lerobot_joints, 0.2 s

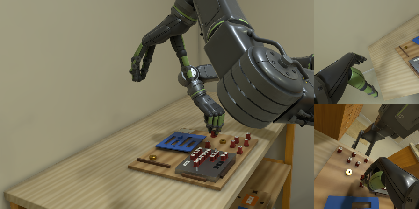R joints 82 35 -85 76 115 -106 -114, 446 -186 77, 2 -2 -100, -94 34 -3, 1, tips 15 34 124, 16 58 125, 7 44 68, -10 40 61, -21 39 55. L joints 117 58 -73 109 -93 100 -130, 442 253 369, 0 0 -100, -100 0 0, 96, tips 15 12 123, 21 -106 124, 4 -106 125, -13 -107 122, -28 -104 102. Torso joints 420. Base. Camera 147 936 515, 40 -87 -27, -91 -41 -5
{"right_j1.pos": 82.3, "right_j2.pos": 34.6, "right_j3.pos": -85.3, "right_j4.pos": 76.3, "right_j5.pos": 115.4, "right_j6.pos": -105.6, "right_j7.pos": -114.0, "right_grip.pos": 1, "right_thumb_x.pos": 14.9, "right_thumb_y.pos": 34.4, "right_thumb_z.pos": 123.9, "right_index_x.pos": 15.8, "right_index_y.pos": 57.5, "right_index_z.pos": 125.5, "right_middle_x.pos": 6.7, "right_middle_y.pos": 43.5, "right_middle_z.pos": 68.2, "right_ring_x.pos": -9.9, "right_ring_y.pos": 40.0, "right_ring_z.pos": 60.5, "right_little_x.pos": -20.8, "right_little_y.pos": 39.5, "right_little_z.pos": 54.8, "left_j1.pos": 116.5, "left_j2.pos": 57.6, "left_j3.pos": -72.8, "left_j4.pos": 108.8, "left_j5.pos": -92.7, "left_j6.pos": 99.7, "left_j7.pos": -129.9, "left_grip.pos": 100, "left_thumb_x.pos": 15.0, "left_thumb_y.pos": 12.0, "left_thumb_z.pos": 123.1, "left_index_x.pos": 21.1, "left_index_y.pos": -105.6, "left_index_z.pos": 124.2, "left_middle_x.pos": 4.0, "left_middle_y.pos": -106.2, "left_middle_z.pos": 125.3, "left_ring_x.pos": -12.6, "left_ring_y.pos": -106.9, "left_ring_z.pos": 121.5, "left_little_x.pos": -28.2, "left_little_y.pos": -104.4, "left_little_z.pos": 102.2, "t1.pos": 420.2, "forward.pos": 0.0, "left.pos": 0.0, "turn_left.pos": 0.0}

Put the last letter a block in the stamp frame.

{"right_j1.pos": 85.0, "right_j2.pos": 29.8, "right_j3.pos": -87.8, "right_j4.pos": 82.4, "right_j5.pos": 114.8, "right_j6.pos": -103.8, "right_j7.pos": -106.0, "right_grip.pos": 0, "right_thumb_x.pos": 16.2, "right_thumb_y.pos": 44.8, "right_thumb_z.pos": 120.9, "right_index_x.pos": 18.0, "right_index_y.pos": 47.0, "right_index_z.pos": 121.3, "right_middle_x.pos": 6.7, "right_middle_y.pos": 43.5, "right_middle_z.pos": 66.0, "right_ring_x.pos": -10.1, "right_ring_y.pos": 40.2, "right_ring_z.pos": 58.9, "right_little_x.pos": -20.9, "right_little_y.pos": 39.4, "right_little_z.pos": 54.3, "left_j1.pos": 116.5, "left_j2.pos": 57.7, "left_j3.pos": -72.8, "left_j4.pos": 108.8, "left_j5.pos": -92.7, "left_j6.pos": 99.6, "left_j7.pos": -129.9, "left_grip.pos": 100, "left_thumb_x.pos": 15.0, "left_thumb_y.pos": 12.0, "left_thumb_z.pos": 123.1, "left_index_x.pos": 21.1, "left_index_y.pos": -105.6, "left_index_z.pos": 124.2, "left_middle_x.pos": 4.0, "left_middle_y.pos": -106.2, "left_middle_z.pos": 125.3, "left_ring_x.pos": -12.6, "left_ring_y.pos": -106.9, "left_ring_z.pos": 121.5, "left_little_x.pos": -28.2, "left_little_y.pos": -104.4, "left_little_z.pos": 102.2, "t1.pos": 420.2, "forward.pos": 0.0, "left.pos": 0.0, "turn_left.pos": 0.0}
